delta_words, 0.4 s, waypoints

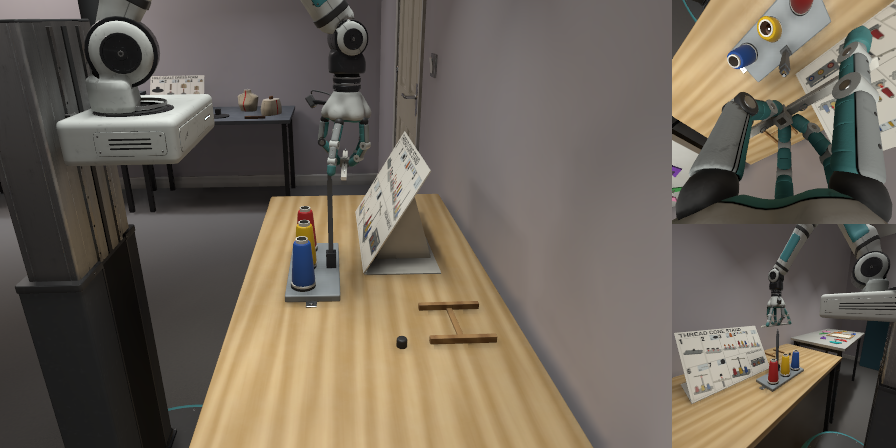R 17 292 1066, -2 100 -1, 100 2 -2, 17, tips 0 -17 145, 95 -31 143, 10 14 145, -9 14 145, -89 -29 145. Base. Camera 589, -1 39 92, 100 2 0

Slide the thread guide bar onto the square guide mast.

R left 37 away 28 tipaway 1 ccw 2 tipright 2 close 15t500513492i505498496m495489494r505492495l500500500 B500500500
